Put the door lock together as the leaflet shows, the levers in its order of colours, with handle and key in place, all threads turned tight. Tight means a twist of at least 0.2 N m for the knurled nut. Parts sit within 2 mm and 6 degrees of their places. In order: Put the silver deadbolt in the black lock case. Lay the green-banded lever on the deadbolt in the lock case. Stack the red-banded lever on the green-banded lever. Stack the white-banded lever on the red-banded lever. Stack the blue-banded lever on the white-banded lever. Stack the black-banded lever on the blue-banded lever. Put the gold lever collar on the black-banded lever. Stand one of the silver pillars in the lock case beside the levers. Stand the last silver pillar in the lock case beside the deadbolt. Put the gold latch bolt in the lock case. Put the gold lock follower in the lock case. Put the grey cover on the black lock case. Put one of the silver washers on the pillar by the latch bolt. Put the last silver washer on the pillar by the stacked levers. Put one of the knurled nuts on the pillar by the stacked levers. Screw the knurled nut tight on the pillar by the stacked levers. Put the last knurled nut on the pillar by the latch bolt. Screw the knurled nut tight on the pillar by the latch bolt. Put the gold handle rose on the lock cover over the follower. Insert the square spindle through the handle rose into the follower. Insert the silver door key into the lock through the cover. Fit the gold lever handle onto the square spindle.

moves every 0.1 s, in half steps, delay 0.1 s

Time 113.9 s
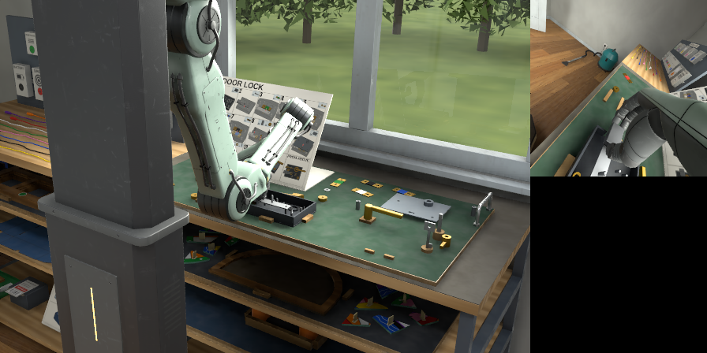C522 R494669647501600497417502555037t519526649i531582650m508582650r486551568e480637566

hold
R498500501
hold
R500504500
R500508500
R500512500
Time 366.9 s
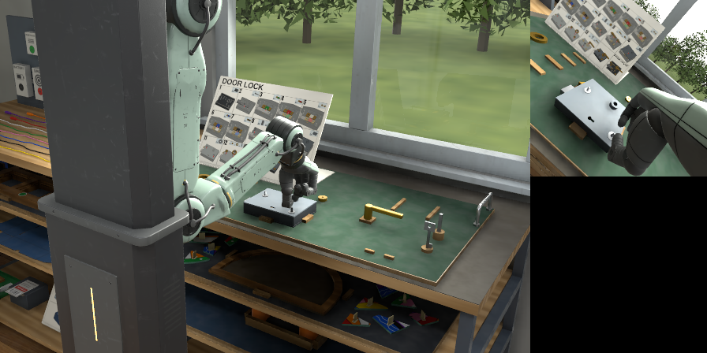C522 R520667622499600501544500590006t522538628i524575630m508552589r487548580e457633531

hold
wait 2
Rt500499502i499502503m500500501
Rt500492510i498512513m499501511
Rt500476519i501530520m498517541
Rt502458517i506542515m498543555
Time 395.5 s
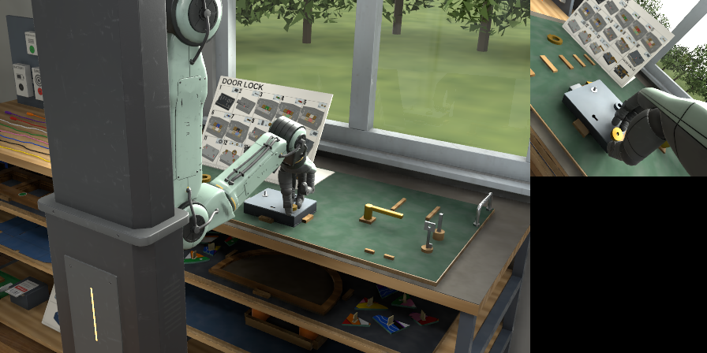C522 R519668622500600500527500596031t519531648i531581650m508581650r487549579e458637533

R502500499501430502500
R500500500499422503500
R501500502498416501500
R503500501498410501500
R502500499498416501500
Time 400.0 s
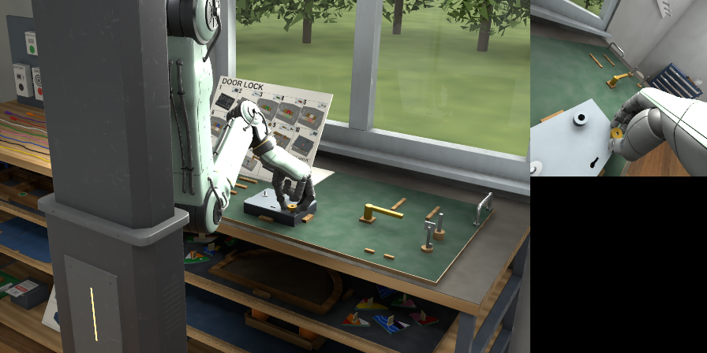C522 R520668622501600500597499476019t519536649i531573650m508574650r486552567e466637547

R499500498500456500500t500497500i500503500m500504500
R499500498501432502500t500493499i500509499m500507499r500498505
R499500498501426502500r501497508
R502500499502430499500t500497500i500505500m500503500r501498509
R500500500502434499500t500501500r500499507
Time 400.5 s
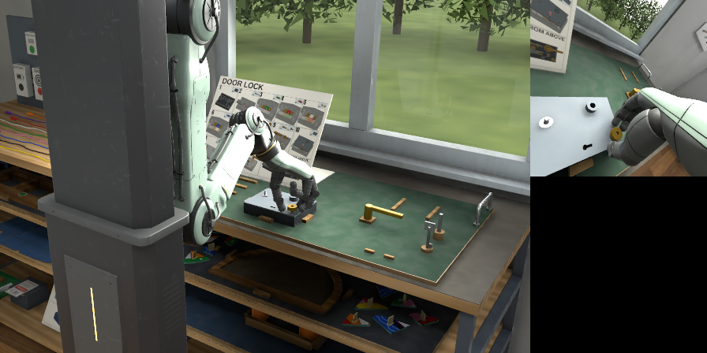C522 R520668622500600500596500527033t519530648i531581650m508581649r486549573e462637536

R500500500502436499500i500499500r500499505
R500500500502438499500
R500500500502440499500
R499500498501442502500r500500501
R502500499501442502500
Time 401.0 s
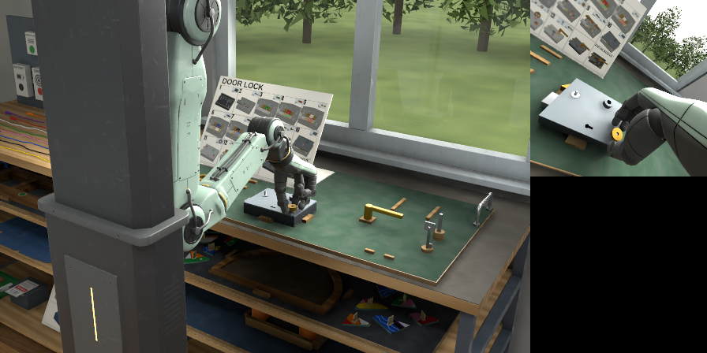C522 R520668622500600500564500577031t519531648i531581650m508581650r487548579e457637529

R503500501500442500500
R500500500500440500500
R500500500500436500500
R500500500500434500500
R500500500499428503500
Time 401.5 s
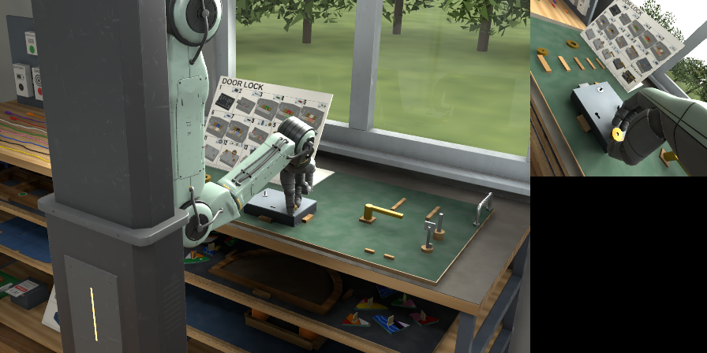C522 R520668622501600501511499599031t519531648i531581650m508581650r487548580e460637535

R502502499499420503500
R503500501498414501500
R500500500498410501500
R500500500498426501500
R500500500498462501500
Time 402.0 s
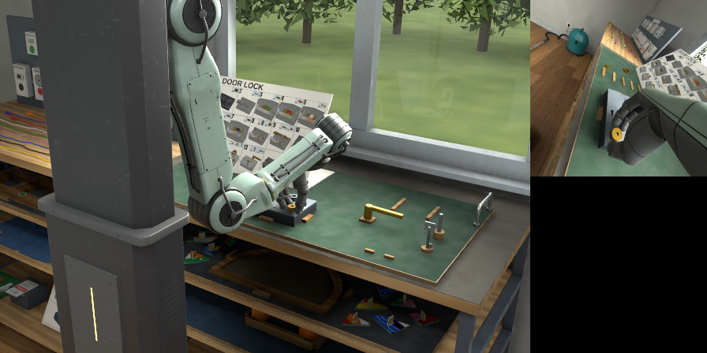C522 R520668622500600501438499578031t519531648i531581650m508581650r487548580e477636549

hold
R497498499498498501500
hold
hold
R503502501500502500500t500502500i500498500m500497500
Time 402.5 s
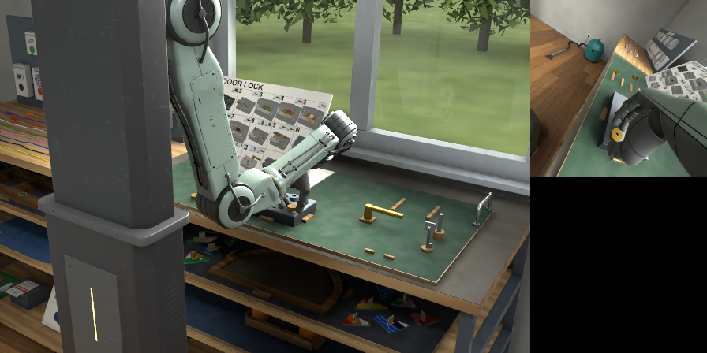C522 R520667622500600500430500571031t519531648i531581650m508581650r487548580e481635552

R503502501500504500500t500503500i500496500m500495500
R500500500500506500500t500503500i500496500m500495500
R500500500500508500500t500503500i500496500m500495500
R500500500500514500500t500503500i500496500m500495500
R500500500500528500500i500496500m500495500
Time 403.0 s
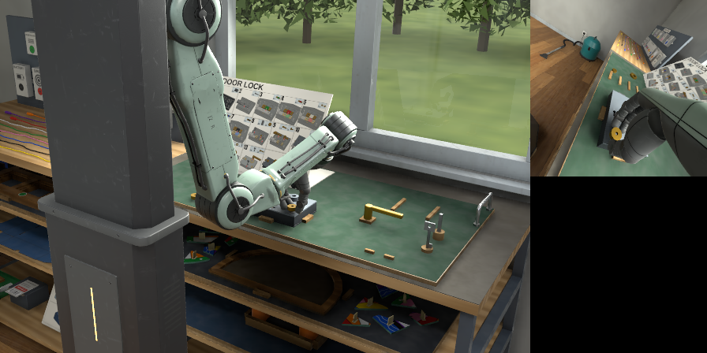C522 R520668623500600500434500575022t519534648i531576650m508575650r487548580e480635552

R497500499500554500500t500498500i500495500m500495500
R497500499500578500500t501500500i499500500m500499500
R499500498502584499500t501507499i499498499m500498499r500500499
R500500500501580497500t502514497i499495498m499494497r500500496
R500500500499574498500t502518495i499492497m499491495
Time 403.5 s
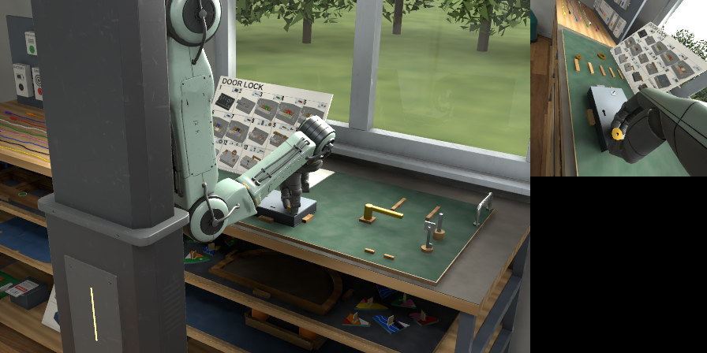C522 R520668622499600500489500599019t519535648i530573650m508572650r487548579e468637542

R500500500502568499500r500500496
R500498500501566497500t502517495i499491497m500491496r500500497
R500498500501562497500m500492497r500500497
R500498500501560497500r500501497
R500498500500558500500i498492498r500501497
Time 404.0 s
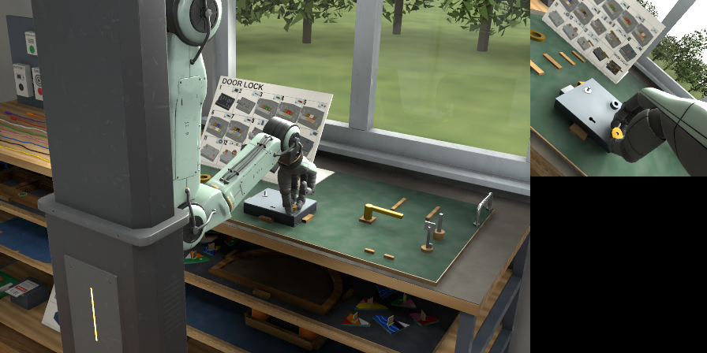C522 R520668622500600500545500589016t519537648i531572649m508571649r487548574e457637531

R499498503500558500500
R499498503499558498500r500501497
R500498500499558498500
R500498500500562500500
R501498502500566500500r500501498
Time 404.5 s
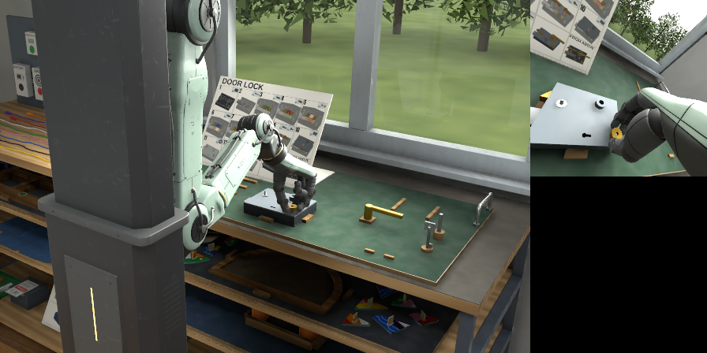C522 R520668622500600500589500546016t519537648i531572650m508571650r486550569e459637530

R501498502500570500500
R501498502500578500500
R501498502498582501500
R499498503498560501500
R499498503498526501500
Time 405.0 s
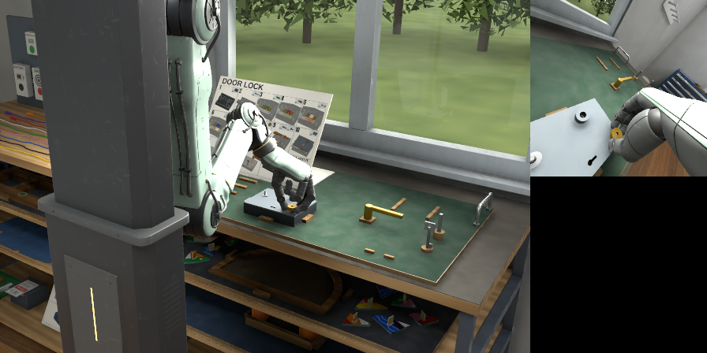C522 R520668622501600501598499478016t519537648i531572650m508571650r486551567e465637544

hold
hold
Rt502511497i499494498m500494497
Rt500503500i500499500m500499500
R500498500500496500500t500499500i500501500m500501500
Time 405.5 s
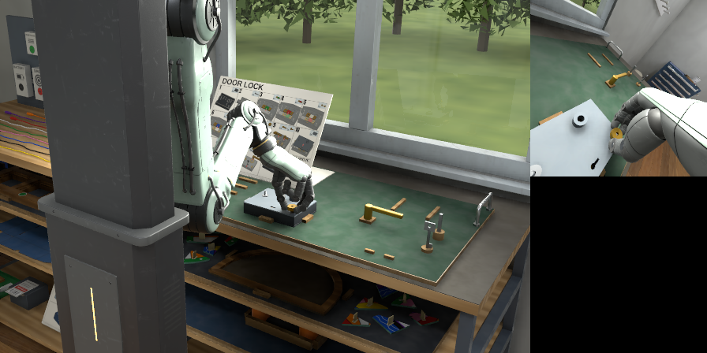C522 R520668622501600500596499473017t519536648i531572650m508572650r486551567e466637548

R500498500500494500500
R500500500500490500500t500499500i500501500m500501500
R500500500500480500500i500501500
R500500500500456500500t500497500i500504500m500504500
R500500500501432502500t500495500i500506500m500509499r500499504
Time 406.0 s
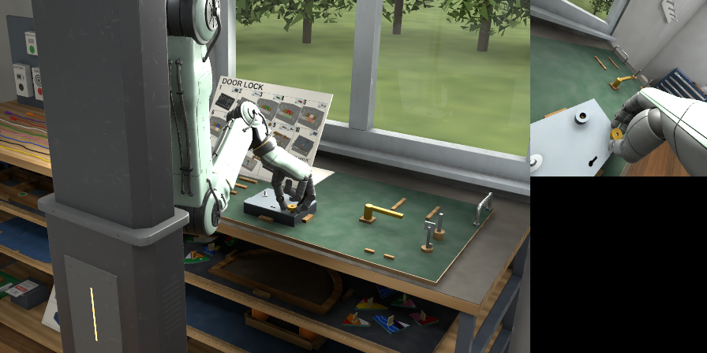C522 R520668623501600500599499486021t518534649i531574650m508574650r486551567e465637545

R499500498501426502500t501496500m500509499r500499506
R499500498500430500500t501499500m500504500r500499506
R500500500502434499500t501501500r500499507
R500502500502436499500r500499506
R499502498502440499500m500499500r500499505
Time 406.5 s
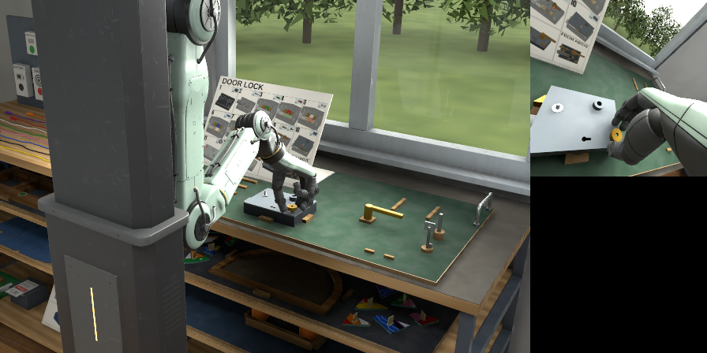C522 R520668623500600500586500550031t519531649i531580650m508582650r487549576e460637531

R499500498502442499500
R499500498501442502500
R500500500501442502500
R503500501500442500500
R502500499500440500500
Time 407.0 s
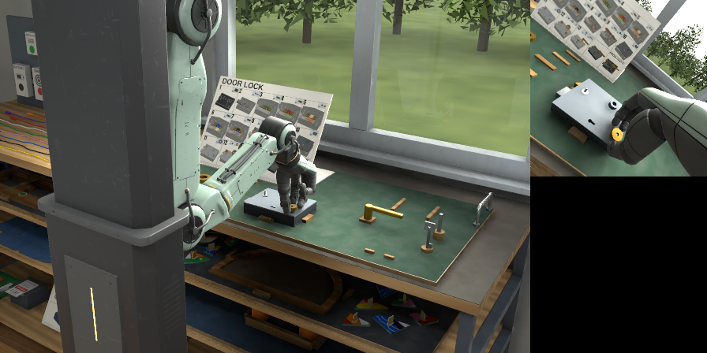C522 R520668623500600500546500589030t519531649i531580650m508581650r487548579e457637530

R500500500500436500500
R500500500500432500500
R500500500498428501500
R500500500498420501500
R503500501499414503500
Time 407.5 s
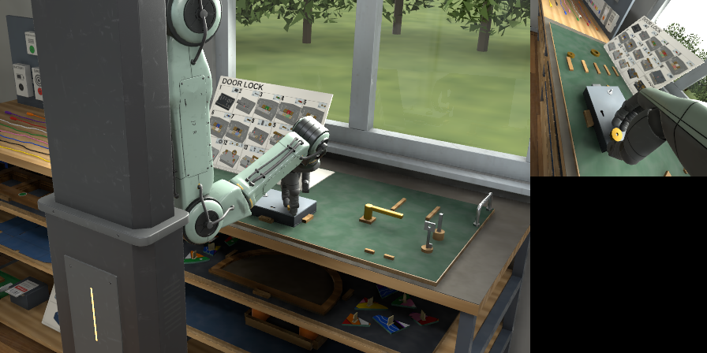C522 R520668622501600501483500599030t519531649i531580650m508581650r487548579e465637540

R503500501499410503500
R500500500498424501500
R500500500498462501500
R497500499498490501500
hold
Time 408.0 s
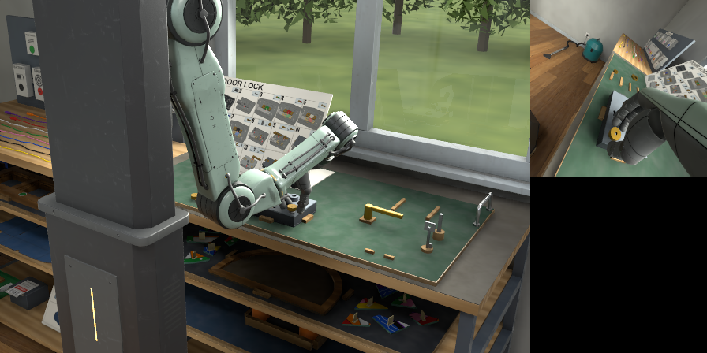C522 R520668623500600501430499572030t519531649i531580650m508581650r487548579e481635552

hold
hold
Rt500501500i500498500m500498500
R500500500500502500500t500505500i500494500m500495500
R500500500500506500500m500495500
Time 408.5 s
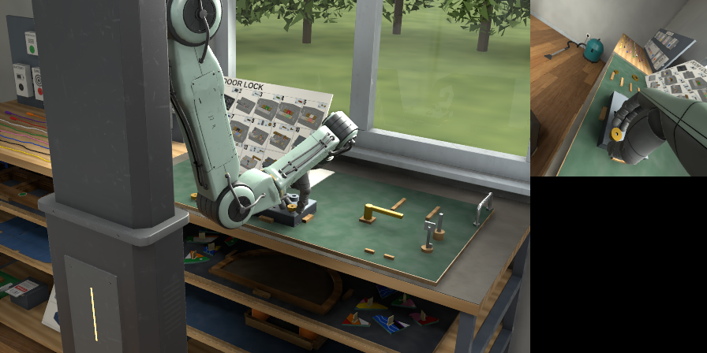C522 R520668623500600501430499572029t519532649i531579650m508580650r487548579e481635552

R500500500500508500500t500504500i500494500m500495500
R500500500500514500500t500499500i500494500m500495500
R500500500500528500500i500494500m500495500
R500500500500554500500i500499500m500494500
R500500500500578500500m500494500
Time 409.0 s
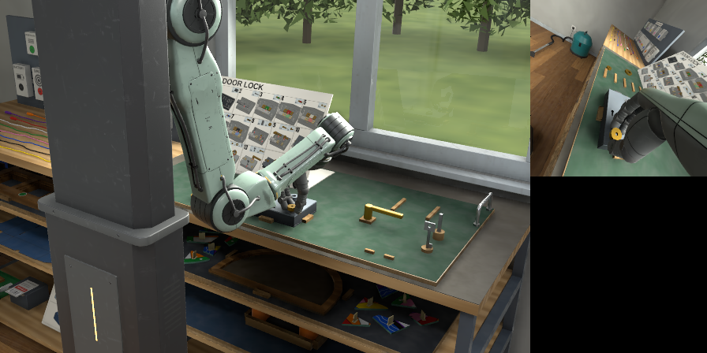C522 R520668623499600500445499584019t519534649i531572651m508572650r487548579e478635550

R501500497499584498500t501502500i499496499m500499499
R499500498499580498500t501509498i499492498m500497497r500500499
R499502498502574499500t502516496i498489497m499493496r500500496
R499500498502568499500t502519495i498489496m499489495
R499500498501564497500r500500496
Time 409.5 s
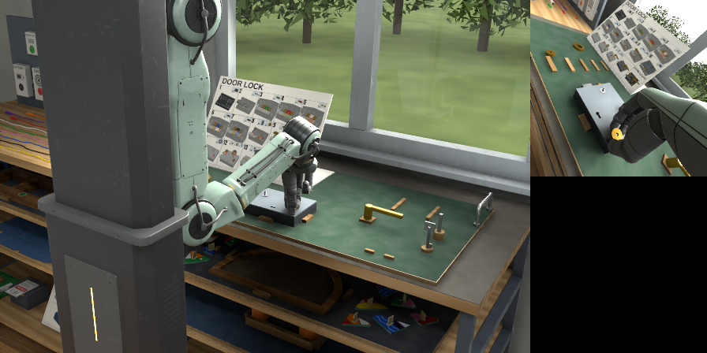C522 R520668623499600500517500599017t518535648i531570650m508572650r487549577e462637537

R500500500499562498500r500500497
R500500500499560498500r500500497
R500500500499558498500r500501497
R499500498499558498500
R499500498500558500500i498491497r500501497
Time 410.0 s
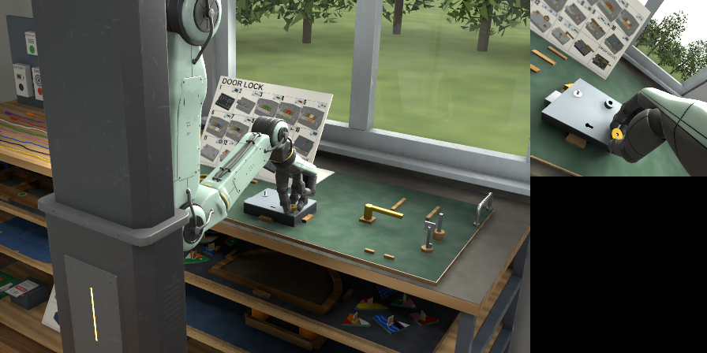C522 R520668623500600500568500573016t518535648i531570650m508571650r487549572e457637529

R499500498500560500500
R499500498500562500500r500501497
R500500500500566500500
R500500500500570500500
R498498501498576501500t503517495r500501499
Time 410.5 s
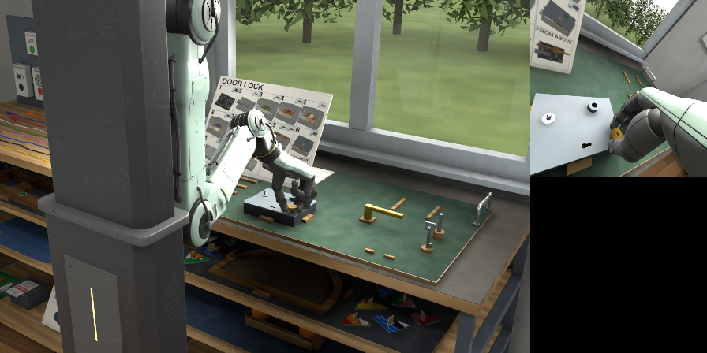C522 R520668622500600501598500521016t518535648i531570650m508572650r487550568e461637533

R498500501498582501500
R498498501497560499500
R498498501498526501500
hold
hold
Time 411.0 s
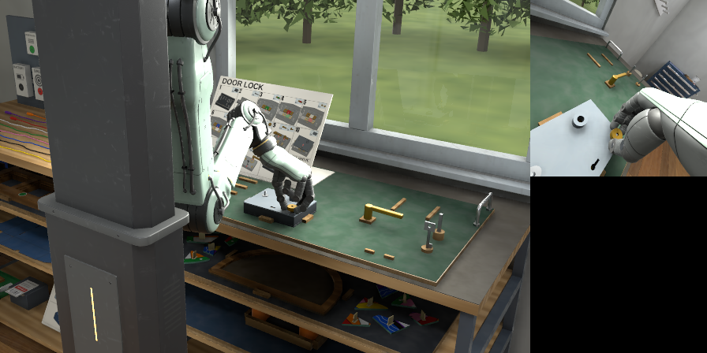C522 R520668622501600500596499472016t518536648i531570650m508572650r487551568e466637548

R498498501500498500500t502511497i499494498m500493497
Rt500503499i500498499m500498499
R498500501500496500500t500499500i500501500m500501500
R500500500501492502500
R501498502501488502500t500499500i499501500m500501500
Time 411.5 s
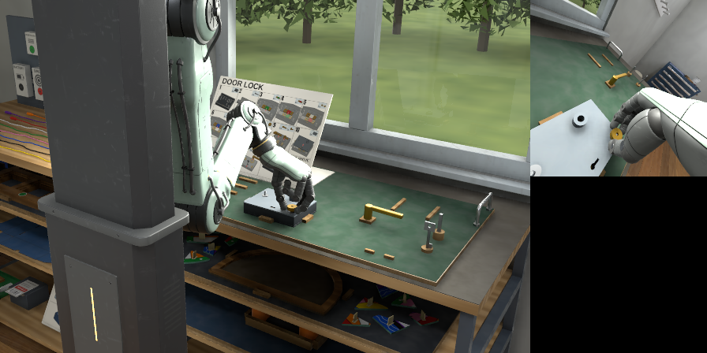C522 R520668622501600500596499474019t518534648i532572651m508573651r487551568e466637548

R501500502500480500500t500499500
R500500500500456500500t500496500i500503500m500504500
R499500498500432500500t501494500i500509499m500509499r500498504
R499500498500424500500t501495500i500509499m500507499r500497507
R499500498502430499500t501499500i500506499r500498509
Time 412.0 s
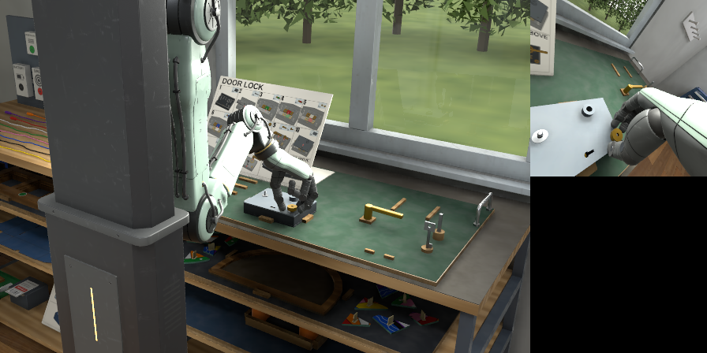C522 R520668623500600499599500514030t519529649i531577650m508580650r487550570e463637539

R500500500502434499500t500502500i500502500m501500500r500499507
R500500500500436500500t500503500m500499500r500500505
R500500500501440502500
R500500500503442501500i500499500
R502500499502440499500r500500501
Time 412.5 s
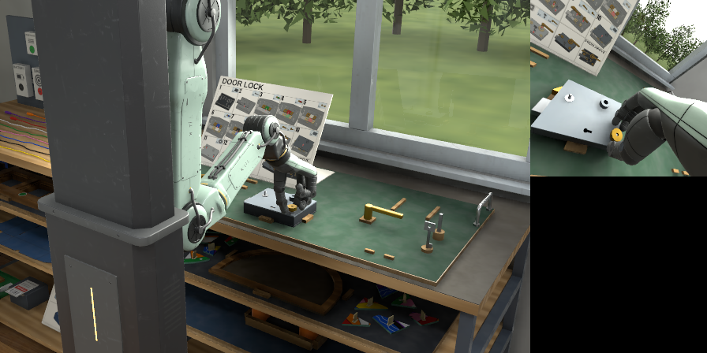C522 R520668623500600500573500568031t519531648i531581650m508581650r487548579e458637529

R502500499500440500500
R500500500501442502500
R500500500501440502500
R500500500500436500500
R502500499500434500500
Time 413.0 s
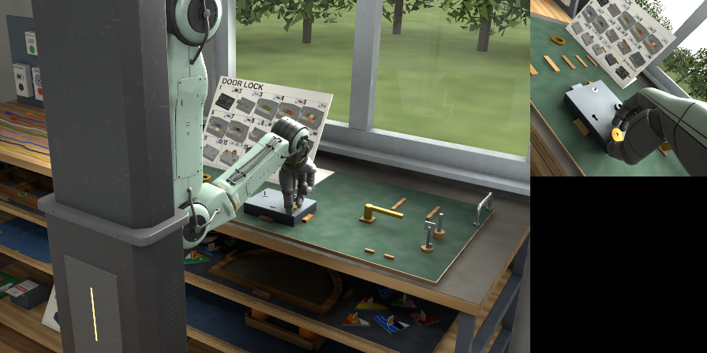C522 R520668623500600500524500597031t519531648i531580650m508581650r487548580e459637533

R503500501500428500500
R501500502498420501500
R500500500498414501500
R502500499499410503500
R500498500499426503500
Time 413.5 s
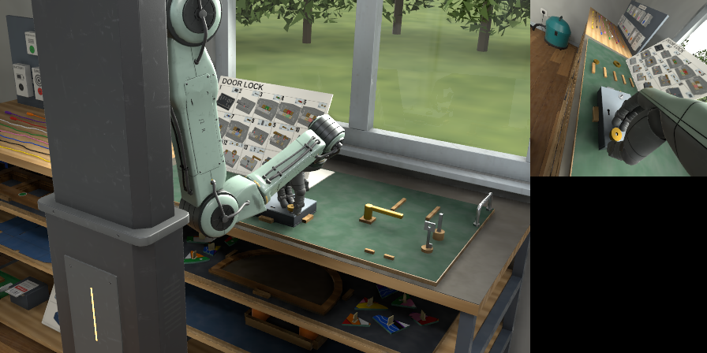C522 R520668623501600501459500591031t519531648i531580650m508581650r487548580e473637545

R500498500498462501500
hold
hold
hold
hold
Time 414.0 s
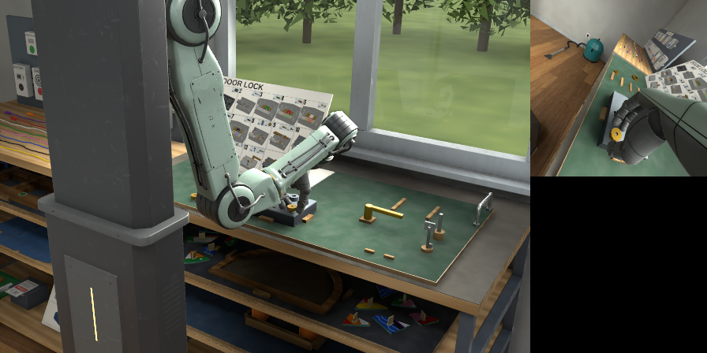C522 R520668622500600501430499572031t519531648i531580650m508581650r487548580e481635552

Rt500501500m500499500
R500502500500502500500t500504500i500496500m500496500
R500500500500504500500m500496500
R500500500500508500500t500504500i500496500m500495500
R500500500500516500500t500504500i500496500m500495500
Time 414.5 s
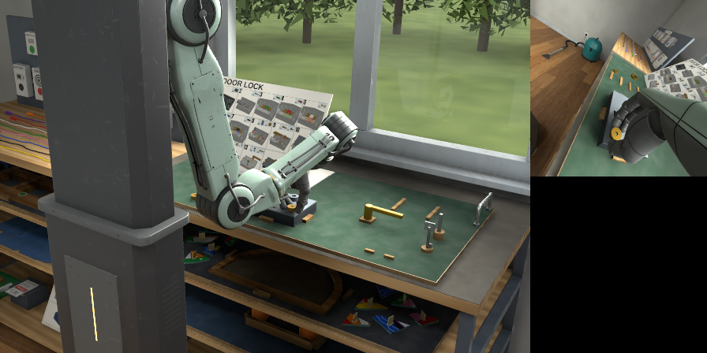C522 R520668623500600500432499573025t519534648i531578650m508578650r487548580e481635552

R500500500500528500500t500504500i500496500m500495500
R498500501500554500500t500499500i500496500m500495500
R497500499500578500500i500501500m500495500
R497500499500584500500t501502500i499500500m500500499
R497500499501580497500t502510498i499498499m500498498r500500499
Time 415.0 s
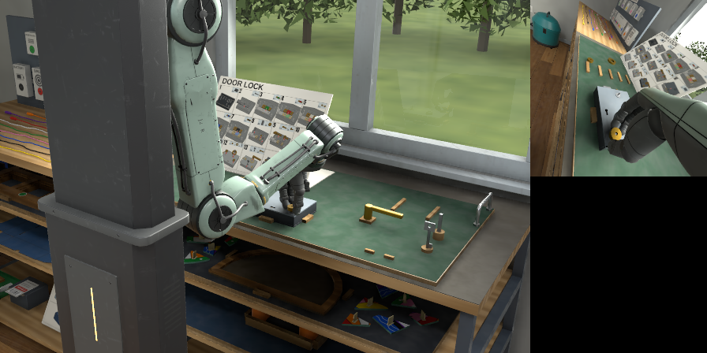C522 R520668623499600500474500597020t519534649i531574650m508572651r487548580e471637545

R500500500501574497500t502516496i499493498m500494497r500500496
R500500500502568499500t503519495i499491498m499492497
R500500500502566499500t503518495i499492498m499492497r500500496
R498500501501562497500t503518495r500500497
R499500503499560498500i498492497r500500497
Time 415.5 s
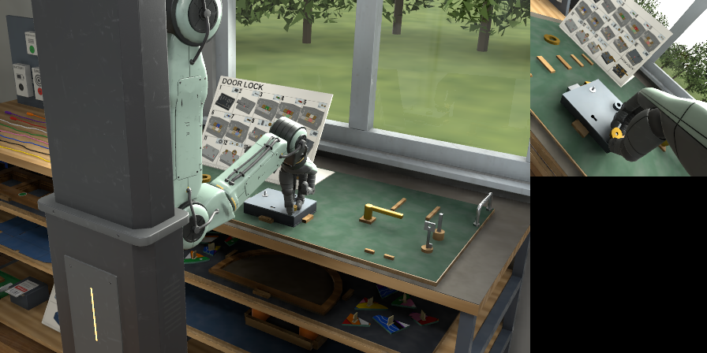C522 R520668622499600500540500592015t519537649i531573650m507571649r487549575e458637533

R501498502499558498500r500500497
R501500502499558498500r500501497
R501500502502558499500
R501498502502560499500r500501497
R501498502500562500500
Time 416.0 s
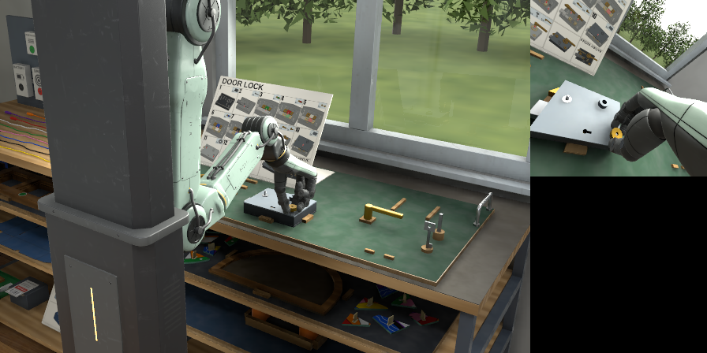C522 R520668622500600501583500556015t519537649i530572649m507571649r487549571e458637529

R501500502497566499500
R501498502497570499500r500501498
R499498503500578500500
R501500502500582500500
R501498502498560501500
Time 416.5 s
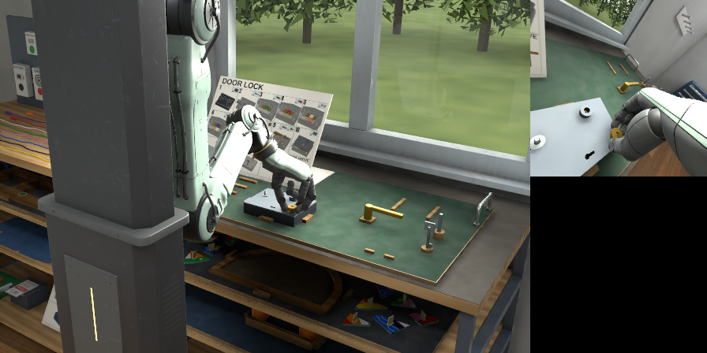C522 R520668622501600501600499491015t518537649i530572649m507571649r487551568e463637540

R501498502498526501500
R501498502498506501500
hold
Rt502516495i499493498m500494498r500501500
Rt501507498i500497499m500497499
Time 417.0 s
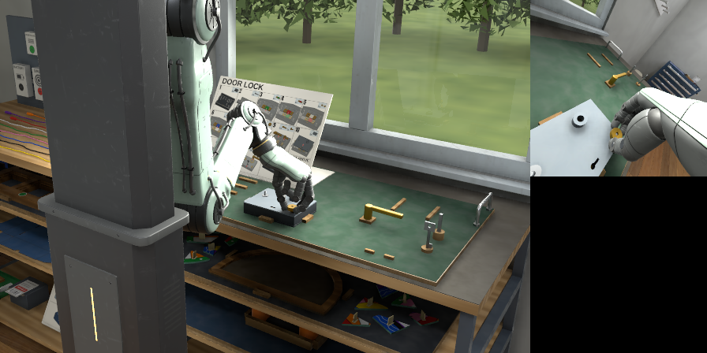C522 R520668622501600500596499472015t518537649i530572649m507571649r487551567e466637548

Rt500499500i500501500m500500499r500499500
R501498502500496500500m500501500r500499500
R501500502500494500500t500499500
R500500500500492500500i500501500m500501500
R500500500500486500500t500499500i500502500m500502500
R500500500500464500500t501495500i500506500m500507500r500500502
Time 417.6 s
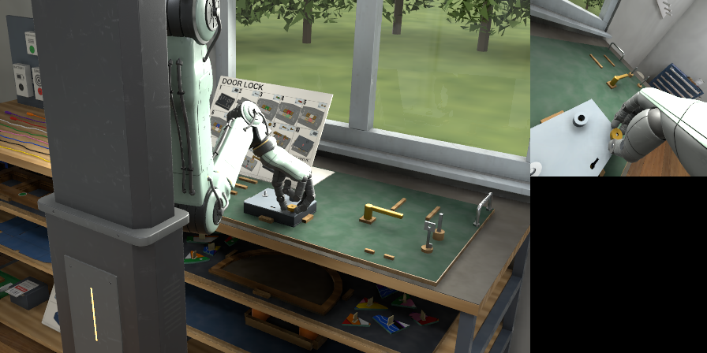C522 R520668622501600500597499475019t518535649i530574650m507572650r487550567e466637547

R500500500500438500500m500509500r500499506
R499500498500426500500t501497500m501508500r500497507
R499500498500428500500t501500500i500502500m501503500r500498508
R499500498500432500500m501500500r500499506
R500500500501436502500r500501504
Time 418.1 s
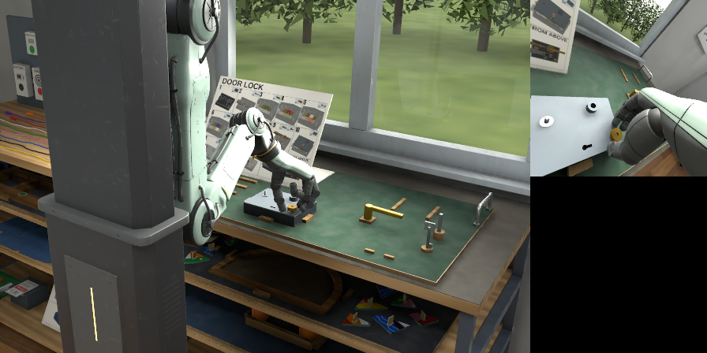C522 R520668623500600500597500523032t519530649i530580650m508582650r487548574e461637534

R500500500503440501500t500501500m500499500r500501503
R500500500502440499500
R499502498502442499500r500500501
R499502498501442502500
R500500500500442500500
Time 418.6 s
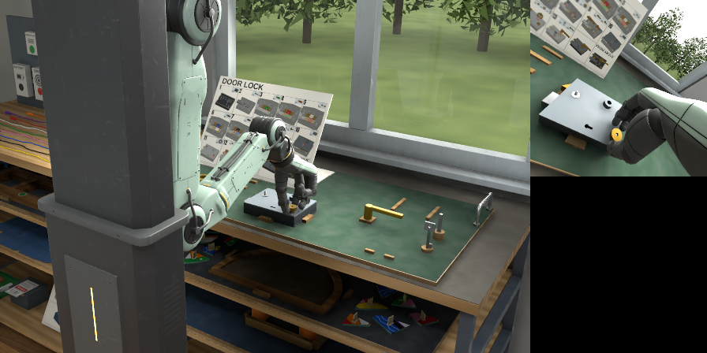C522 R520668623500600500567500574030t519532649i530580650m508581650r487549580e457637529

R503500501500440500500
R502500499500438500500
R500500500500434500500
R500500500498430501500
R502500499499424503500
